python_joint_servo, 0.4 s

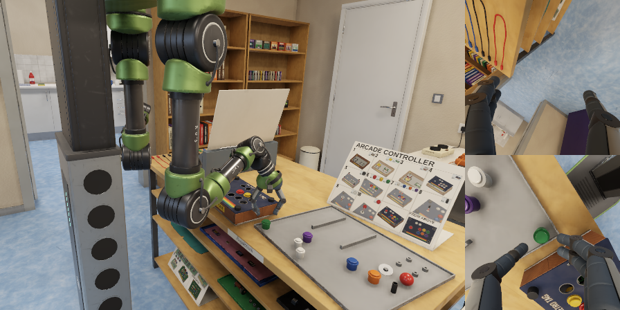R joints -23 -10 118 -33 -85 -125, 420 -137 875, -1 0 -100, -82 57 1, 45, tips 0 -32 146, 12 31 147, -12 30 147. L joints 69 -9 126 -30 -114 -46, 165 595 941, 16 53 -83, -85 -36 -39, 126, tips 0 75 145, 12 -74 147, -12 -74 147. Torso joints 665. Base. Camera -236 -837 1366, 55 78 -29, 82 -57 4
right.servo_j([-0.409, -0.180, 2.058, -0.575, -1.485, -2.190])
right.gripper.move(0.045)
right.move_thumb(0.000, -0.032, 0.146)
right.move_index(0.012, 0.031, 0.147)
right.move_middle(-0.012, 0.030, 0.147)
left.servo_j([1.202, -0.154, 2.204, -0.522, -1.982, -0.802])
left.gripper.move(0.126)
left.move_thumb(0.000, 0.075, 0.145)
left.move_index(0.012, -0.074, 0.147)
left.move_middle(-0.012, -0.074, 0.147)
torso.move(0.665)
base.move(0.000, 0.000, 0.000)

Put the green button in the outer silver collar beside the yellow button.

right.servo_j([-0.406, -0.190, 2.055, -0.583, -1.469, -2.184])
left.servo_j([1.202, -0.154, 2.203, -0.522, -1.981, -0.801])
